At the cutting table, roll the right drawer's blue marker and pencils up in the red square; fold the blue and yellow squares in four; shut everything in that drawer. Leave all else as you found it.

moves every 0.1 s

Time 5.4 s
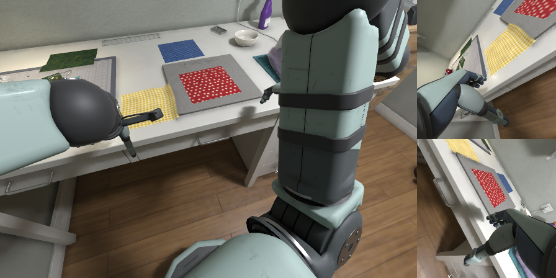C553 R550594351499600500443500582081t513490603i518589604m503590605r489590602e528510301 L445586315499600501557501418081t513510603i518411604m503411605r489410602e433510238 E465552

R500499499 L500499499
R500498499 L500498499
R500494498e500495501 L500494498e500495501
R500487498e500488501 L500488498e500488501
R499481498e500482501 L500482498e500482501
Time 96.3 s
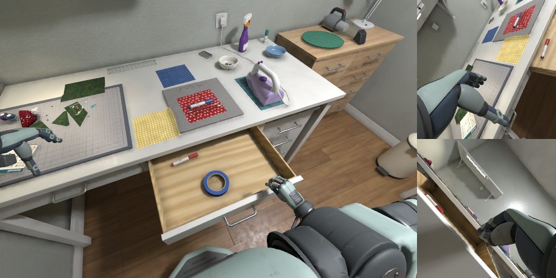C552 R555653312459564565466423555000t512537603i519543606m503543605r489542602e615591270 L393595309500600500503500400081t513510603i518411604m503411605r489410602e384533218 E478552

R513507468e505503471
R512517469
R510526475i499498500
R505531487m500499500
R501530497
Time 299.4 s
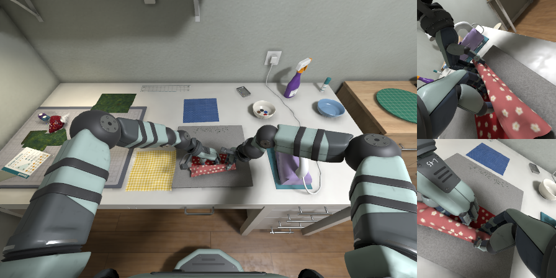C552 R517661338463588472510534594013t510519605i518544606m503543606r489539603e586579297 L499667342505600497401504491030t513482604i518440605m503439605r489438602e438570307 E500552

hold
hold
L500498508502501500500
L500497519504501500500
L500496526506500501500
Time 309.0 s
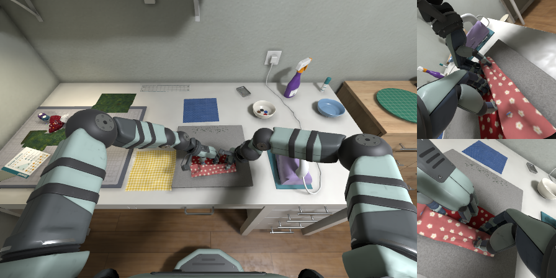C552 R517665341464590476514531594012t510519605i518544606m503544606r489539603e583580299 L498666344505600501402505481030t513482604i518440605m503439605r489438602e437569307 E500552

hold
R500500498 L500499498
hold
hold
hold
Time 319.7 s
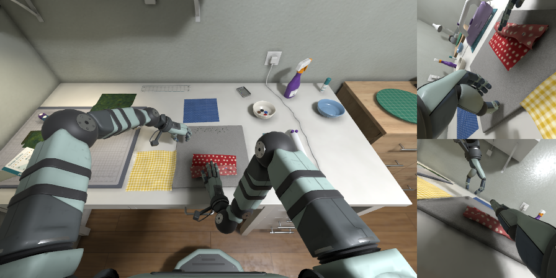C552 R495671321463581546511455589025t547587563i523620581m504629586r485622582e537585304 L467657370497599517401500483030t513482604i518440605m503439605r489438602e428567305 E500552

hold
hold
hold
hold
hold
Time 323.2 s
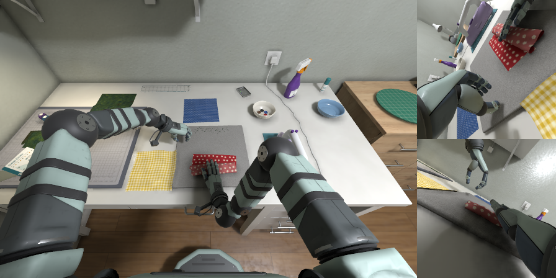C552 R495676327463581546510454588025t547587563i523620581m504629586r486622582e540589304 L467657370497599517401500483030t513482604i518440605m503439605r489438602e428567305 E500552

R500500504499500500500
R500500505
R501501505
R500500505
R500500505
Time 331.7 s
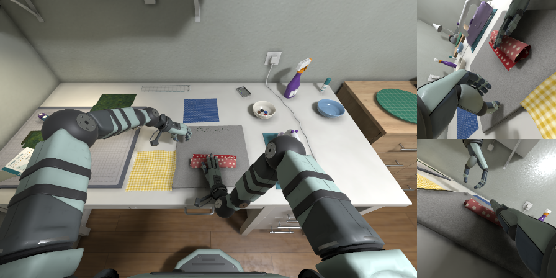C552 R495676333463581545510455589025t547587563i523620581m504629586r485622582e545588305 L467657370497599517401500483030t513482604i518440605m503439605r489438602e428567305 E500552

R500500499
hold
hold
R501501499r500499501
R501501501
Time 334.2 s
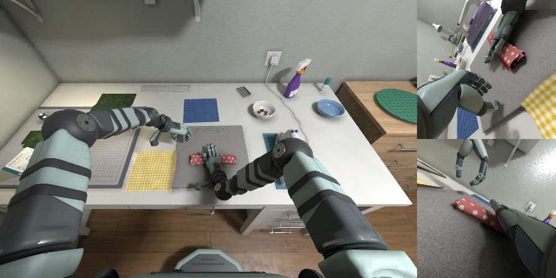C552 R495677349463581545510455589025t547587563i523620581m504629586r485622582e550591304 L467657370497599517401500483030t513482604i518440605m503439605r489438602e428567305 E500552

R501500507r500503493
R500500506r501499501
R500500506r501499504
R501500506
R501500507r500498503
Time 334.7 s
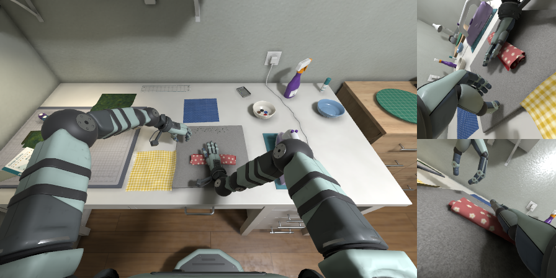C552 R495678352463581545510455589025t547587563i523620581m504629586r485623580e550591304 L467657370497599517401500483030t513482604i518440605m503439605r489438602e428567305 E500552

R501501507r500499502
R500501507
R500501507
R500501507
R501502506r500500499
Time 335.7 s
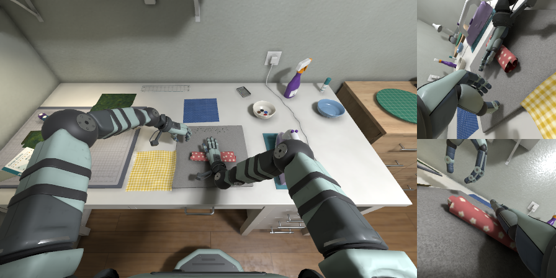C552 R495677358463581545510455589025t547587563i523620581m504629586r485621582e551592304 L467657370497599517401500483030t513482604i518440605m503439605r489438602e428567305 E500552

hold
hold
R500500501
R501500503
R501500505
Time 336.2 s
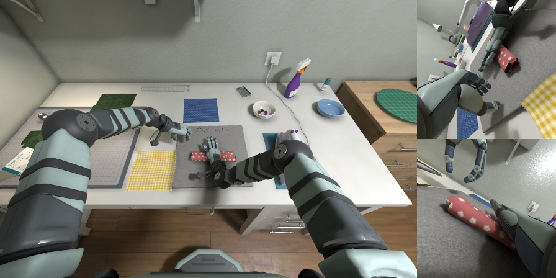C552 R495678359463581545510455589025t547587563i523620581m504629586r485622581e551592304 L467657370497599517401500483030t513482604i518440605m503439605r489438602e428567305 E500552

R501499505
R500499505
R500499505
R500500505
R501500505
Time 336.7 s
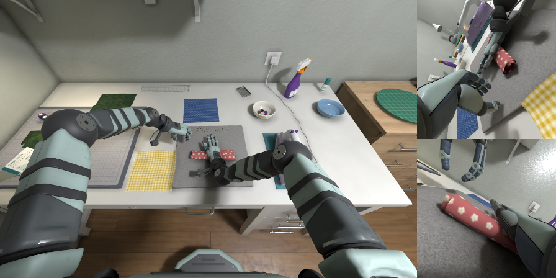C552 R495678363463581545510455589025t547587563i523620581m504629586r485622581e550593304 L467657370497599517401500483030t513482604i518440605m503439605r489438602e428567305 E500552

R501500505500501500500
R500500505
R500499505
R500499505
hold
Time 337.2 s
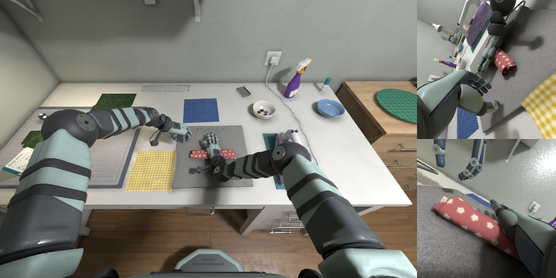C552 R495678366464581546511455589025t547587563i523620581m504629586r485622581e550594303 L467657370497599517401500483030t513482604i518440605m503439605r489438602e428567305 E500552

hold
R501499499
hold
hold
hold
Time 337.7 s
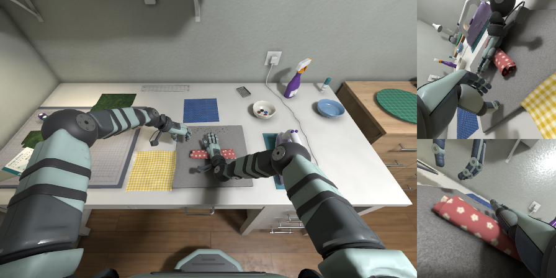C552 R495678366464581546511455589025t547587563i523620581m504629586r485622581e550594303 L467657370497599517401500483030t513482604i518440605m503439605r489438602e428567305 E500552

hold
hold
R500495499
R500490499
R501485498
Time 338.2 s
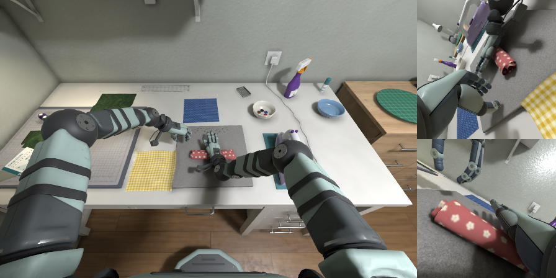C552 R495675366464581546511455589025t547587563i523620581m504629586r485622581e550592304 L467657370497599517401500483030t513482604i518440605m503439605r489438602e428567305 E500552

R503482497
R505478495
R507478492
R510479490
R511482489
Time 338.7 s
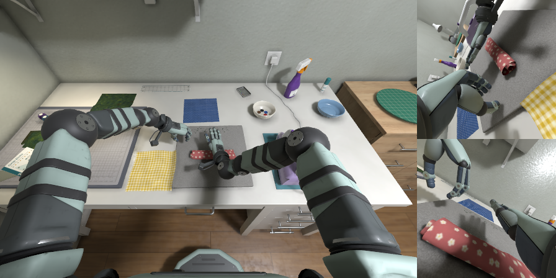C552 R499665363464581546511455589025t547587563i523620581m504629586r485622581e556582306 L467657370497599517401500483030t513482604i518440605m503439605r489438602e428567305 E500552

R513485489
R514487488
R517487488
R518489488
R518491489
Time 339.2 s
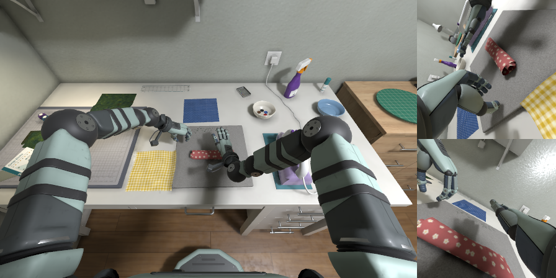C552 R507658357464581546511455589025t547587563i523620581m504629586r485622581e562573306 L467657370497599517401500483030t513482604i518440605m503439605r489438602e428567305 E500552

R517493489
R514495490
R511497492
R506499495500499500500
R502499498
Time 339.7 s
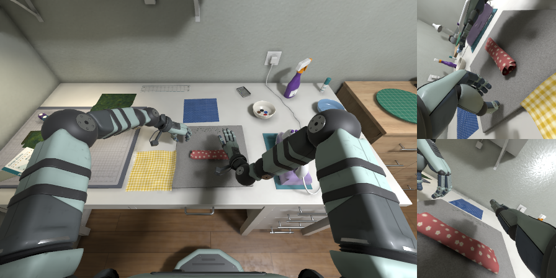C552 R513657353463581545511455589025t547587563i523620581m504629586r485622581e563568305 L467657370497599517401500483030t513482604i518440605m503439605r489438602e428567305 E500552

hold
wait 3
Rt503499501i499499502
Rt516484509i498493508m500494505r500498502
Rt518460525i497484515m500485512r501492509
Rt500436537i496477518m500473517r503482515
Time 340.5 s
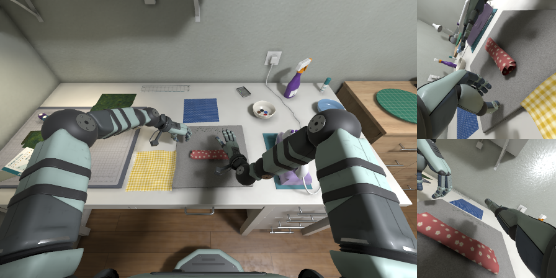C552 R513657354463581545510455589032t560574571i521614589m504623591r486619584e563568305 L467657370497599517401500483030t513482604i518440605m503439605r489438602e428567305 E500552

Rt464422534i497477515m500467514r503478516
Rt450437520i498483509r503481511
Rt463464506r502485507
Rt483481498r501490504
Rt494491498
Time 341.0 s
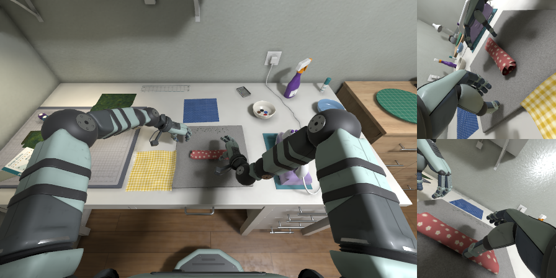C552 R513657354463581545510455589081t519494605i518590604m504590605r489593602e563568305 L467657370497599517401500483030t513482604i518440605m503439605r489438602e428567305 E500552

Rt494497499i500498501m499497500r500496501
R502497499500500499500 L502499499500497500500
R503494499499499498500i500495501m500498500 L503499500500494499500i500499500
R505491500497497497500t499503501m500496500r500496500 L505498501500490498500
R507490502496497495500t500507502i500495502r500493500e516488496 L506498502499487498500m500499500
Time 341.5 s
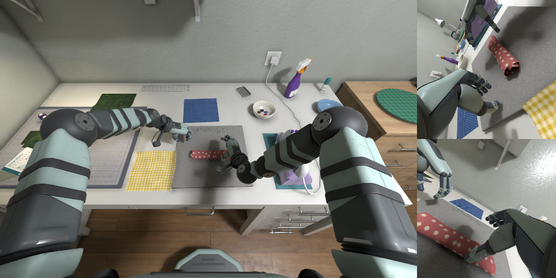C552 R514655354465583543507457590081t513491604i518585605m503587605r490588603e565565305 L468657370497599516403502475030t513482604i518439605m503439605r489438602e427567305 E500552

R507490503496497494500t500501500i500499500m500499500r500501500e516490495 L508498502499485498500
R507490505496496494500t500503500i500496500m500497500r500500499 L509498503499483498500
R507491506495496494500t500503499m500494500r500497499 L509498503499482498500
R506491508495496494500t500505500i500496500m500493500r500493500 L509498503499482497500t500501500
R505494509495496494500t500507500i500496500m500494500r500491500 L508498503499483497500
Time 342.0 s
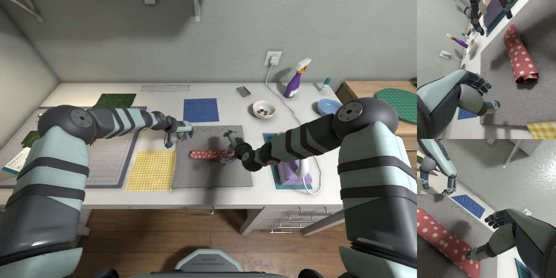C552 R517650357472590533497464593069t513498604i518580605m503580605r490582602e570558302 L472656372497599513415505447031t513482604i518439605m503439605r489438602e428564305 E500552

R504495510495496493500t500506500i500494500m500494500 L508498503499483498500r500499500
R504496510495496493500t499508500i500492500m500495500r500493500 L509498503499483498500
R503497511496496494500i500495500m500494500r500495500 L509498503499482498500i500499500
R502498512496496494500t500507500i500494500m500493500r500493500 L509498503499482497500
R502498512495496493500t500505500i500495500r500494500 L508498503500483497500t500501500m500499500
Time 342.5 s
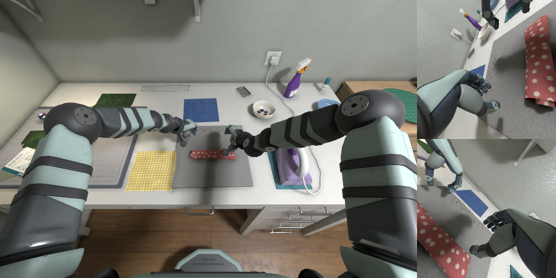C552 R519649363480595524486473595052t512507605i518571605m503572605r490572602e568554302 L477655375498599510437507423032t513483604i518438605m503439605r489437602e431564305 E500552

R500498513495496493500t500504500m500495500r500495500 L508499503499483498500
R499499514495497494500t500504500i500495500m500495500r500495500 L508499503499483498500
R499503517495497494500t500504500i500495500m500495500r500495500 L508498503499482498500
R500506519495498494500t500504500m500496500 L508498503499482498500
R500508520495499494500t500501500i500499500m500499500 L508499503499484498500
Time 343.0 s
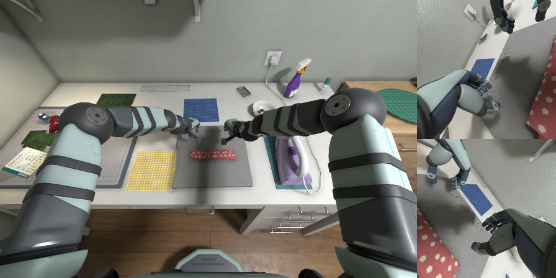C552 R520651371491599513477485596038t513513605i518564606m503564605r490564602e561555303 L481655377499600508465507406033t512483604i518438605m503438605r489437602e438564306 E500552

R499509520496499494500t501511499i500493499m500497500 L507499502499486498500
R500508517497499495500t500501500i500499500m500499500 L505498502500488498500e509508501
R499505512498499497500t500503500i500498500 L504498500500491499500
R500502506t500497500i500503500 L502499499500495499500
Rt500498500
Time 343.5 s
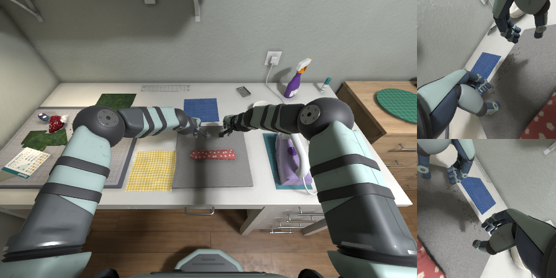C553 R520655379498600507475492596032t513518604i518561605m503562605r490564602e554561305 L484655378501600507484507402033t512483604i518438605m503438605r489437602e442566307 E500552

R500499499500500500500
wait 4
R500499498
hold
hold
hold
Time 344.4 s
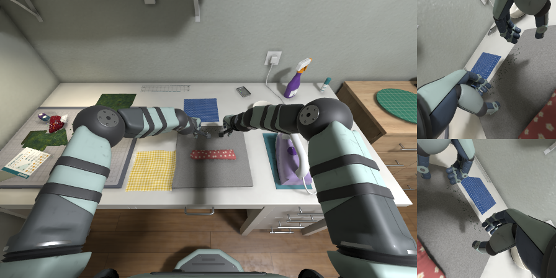C552 R520655380498600507475492596034t513516604i518563605m503562605r490564602e554561305 L484655378501600507484507402033t512483604i518438605m503438605r489437602e442567307 E500552

B505502500
B514506500
R499500500 B525511500
B534514500
B540517501
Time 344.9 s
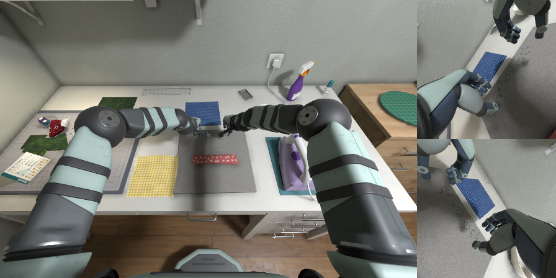C552 R519655381497600508475492596034t513516604i518563605m503562605r490564602e553562307 L484655379501600508484508402033t512483604i518438605m503438605r489437602e442567309 E500552

B543518501
B542518501
B539516500
R501497496500500500500 B533514500
B524510500
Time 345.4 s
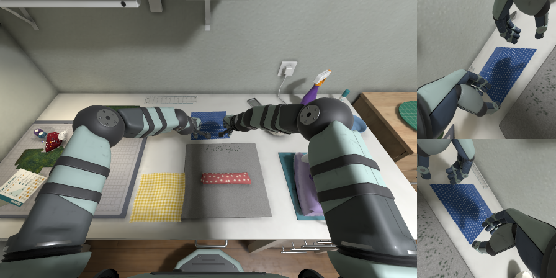C553 R520655379498600507475493596034t513516604i518563605m503562605r490564602e555561304 L484655377501600507484507402033t512483604i518438605m503438605r489437602e442566306 E500552

B513506500
hold
hold
hold
hold
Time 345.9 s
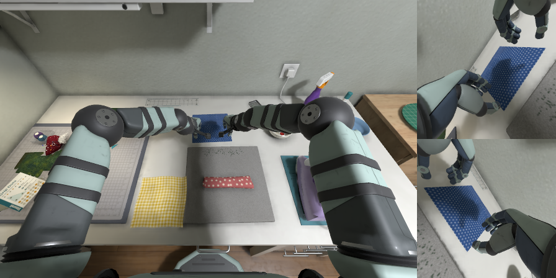C552 R520654380498600507475492596034t513516604i518563605m503562605r490564602e554561306 L484654378501600508484508402033t512483604i518438605m503438605r489437602e441566307 E500552

hold
hold
hold
hold
hold
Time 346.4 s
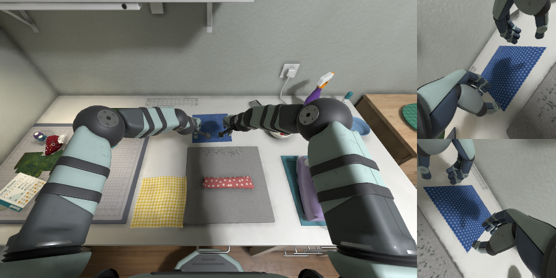C553 R520655379498600507475493596034t513516604i518563605m503562605r490564602e554561305 L484655378501600507484507402033t512483604i518438605m503438605r489437602e442566306 E500552

hold
R500509501 L500509503
R499519504 L501518506
R499523503 L501522506
R500522501500500499500 L500522503
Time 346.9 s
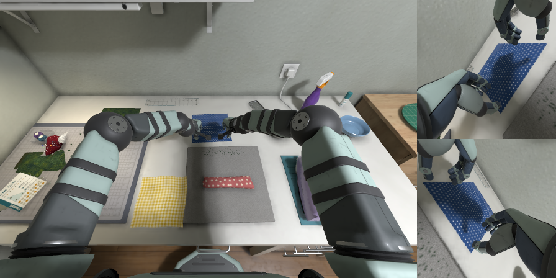C552 R519660381498600507475493597034t513516604i518563605m503562605r490564602e552567306 L484660380501600507484507402033t512483604i518438605m503438605r489437602e445572307 E500552

R500522499 L500522500500500500500
R500520498 L500520498
R500512498 L500512498
hold
hold
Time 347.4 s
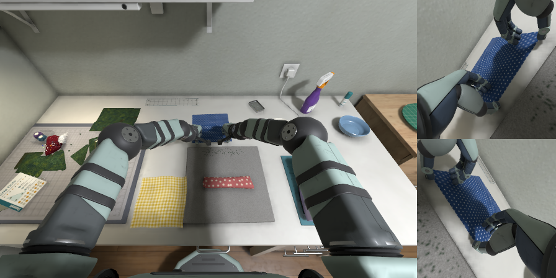C553 R519669381499600507475493597034t513516604i518563605m503562605r490564602e550575306 L484669380501600507484507402033t512483604i518438605m503438605r489437602e447579307 E500552

L499499498
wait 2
R500500499 L500500499
R500501499
R500502499 L500501498
R500501499 L499501499
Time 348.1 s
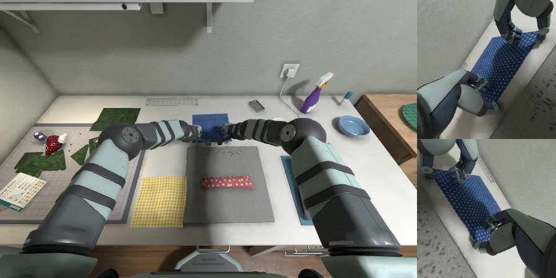C553 R519670381498600507475493597034t513516604i518563605m503562605r490564602e550576306 L484670381501600507484507402033t512483604i518438605m503438605r489437602e447580307 E500552

R500501498 L499502499
R500501498
R500502499 L500502498
R500503499
R500503499
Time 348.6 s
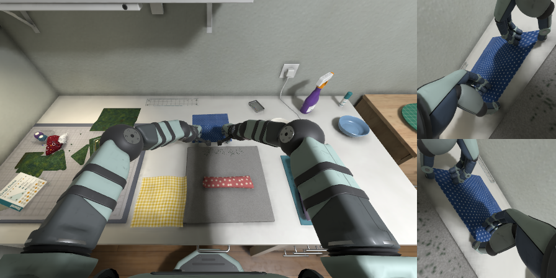C552 R519671382498600507475493597035t513515604i518563605m503562605r490564602e550577307 L484670381501600507484507402033t512483604i518438605m503438605r489437602e448581307 E500552

Rt500501500 Lt500501501
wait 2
R500504498499500500500 L500503498499500500500
R500504499498500500500t500502500 L500503499497500501500
R500504499496500499500 L500504499496501501500
R500504499496500499500 L500504499496501501500t501502500
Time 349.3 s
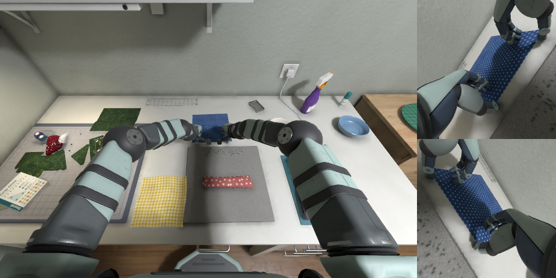C552 R519671382499600504475496597035t512515604i518563605m503562605r490564602e549578307 L484670382500600504484504401033t512483605i518438605m503438605r489437602e449581307 E500552

R500504499497500499500 L499503498497500500500
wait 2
Rt501503500 L500502498
hold
Lt500503500
hold
R500503498499500500500 L500503498499500501500
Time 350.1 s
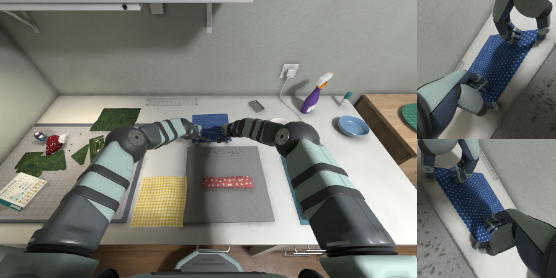C552 R519671382500600500475500597034t512516604i518563605m503562605r490564602e548578307 L484671382500600501484501401033t513484604i518438605m503438605r489437602e450582307 E500552

R500504498497500500500t501503501 L500504499497500501500
R500504499497500499500 L500504498496500501500m500499501
Lt500501500
Lt500499500i500498501
R501504497i500500501m500501501 L499504497
hold
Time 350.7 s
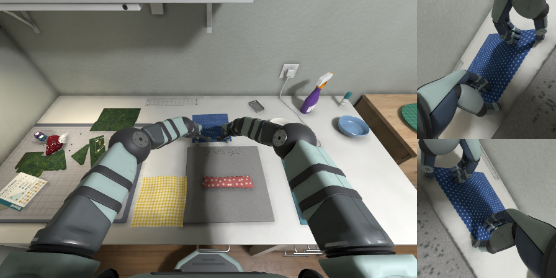C552 R519671382500600498474502597032t513518605i518563605m503562605r490564602e547579307 L484670382499600498484498401034t513485604i518439605m503438605r489437602e452582307 E500552

Rt500500499 Lt500499500m501498501
Rt500499499 Li500498500
Rt500498499 Li500497500
Lm500498501
Rt500501500i500499500m500499500r500498500 Lt500499500i500499500m500499500r500502500
Ri500498500m500498500 L500503497t500493499i500504500m500502500r500506500
Rr500498500 Lt500499500i500501500m500501500r500501500
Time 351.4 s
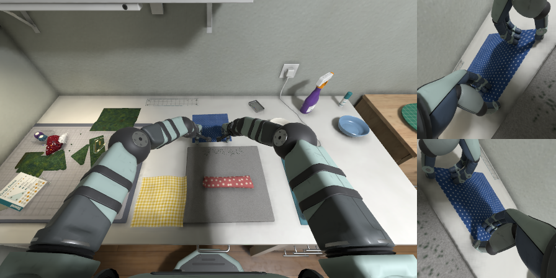C552 R519671383500600499475501597031t513518604i517561605m503561605r490562602e547579307 L484670382499600498484498401030t513481604i518438605m504439605r489441603e452582307 E500552

R501504497 Lt500495499i500503500r500502500
Rt499502500i500497500m500498500r500497500 Lt501486497i500508498m500504499r500503500
Rt500506499i500496499r500494500 Lt502474491i500515496m500508498
Rt500501500i500498500r500499500 Lt503469487i499519494m500510497
Rt500504499i500497499m500498499r500498500 L499502498t499511503i500496502m499499502r500498500
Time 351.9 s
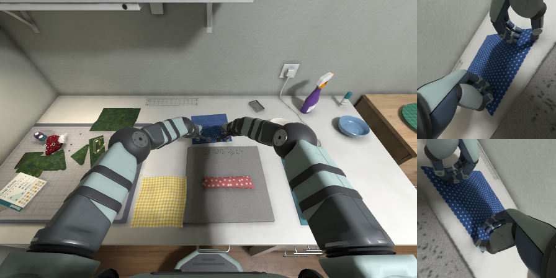C552 R519671382500600499475501597025t513521604i518559605m504559605r490558602e547579306 L484671381499600498484498401000t514460598i517451602m504446603r489444603e452582306 E500552

Rt501513497i500492498m500496499r500496500 L499502498t498518507i500492504m499497503r500499500
Rt502526490i500484495m500492497 Lt499519507r500499500
R501504497t503530486i499482494m500490497r500496500 Li501493502m500496502
R501503498499500500500t502519491i499488496m500493498r500496500 Li501493502
R501503499t501503500i500496500m500497501r500496500 Lt500499500i501494502m500499502r500502500
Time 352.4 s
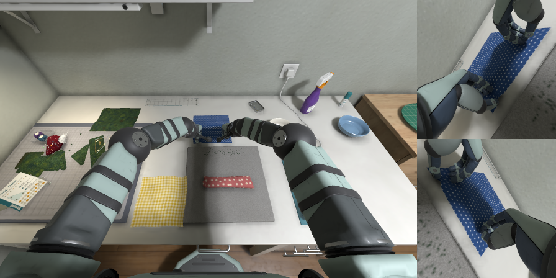C552 R519672382500600498474502597000t513543597i517548602m504549602r490552602e547580307 L484671382499600498484498401018t513477604i518447605m504445605r489443602e452582307 E500552

Rt500484507i501507503m500506503r500501500
Rt500491505i500503502m500503502r500499500 Lt500497500i500500501m500502501r500504500
R501504498t500487505i500507503m500504503r500502500 L500504498t501493498i500503499m500502499r500506500
Ri500507503m500504503 Lt502482494i499510497m500505498r500507500
Rt499491502i501509503 Lt503475490i499514495m500507497
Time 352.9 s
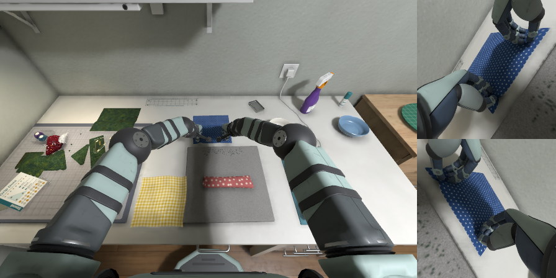C552 R519672382500600498474502597004t513532603i517548604m504550604r490553602e547580307 L484671382499600498484498401002t514465602i517452604m504448604r489450602e452583307 E500552

Rt499491502i501509503m499505503 Lt502483493i500510496m500505498
Rt499490502i501510503m499506503 Lt499512504i501493502m500497502r500496500
R500500499500500500500t500491502i501511503m499506503 L500500499500500500500t499514505i501492503
Rt500492502m499507503 Li500491503m500496502
Rt500498501i500508502m500505502 Li500492503
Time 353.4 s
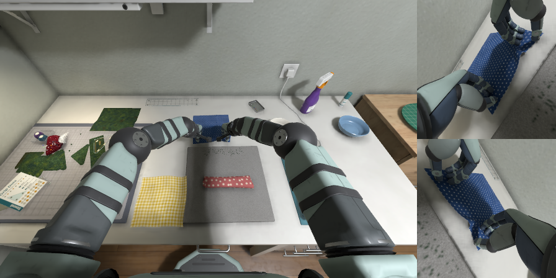C552 R519671382500600498474502597021t512521605i518555606m503554606r490553602e547579307 L485670382499600498484498401011t513473604i518450605m504448605r489447602e452582307 E500552

Rt500503500 Li500493502m500498501
Rt500505499i500504501 Li500493501
Ri500502500m500501500 L499502499m499500500
Ri500501500 Li500494501m500501500
Ri500500499m500500501
Ri500499500m500499500
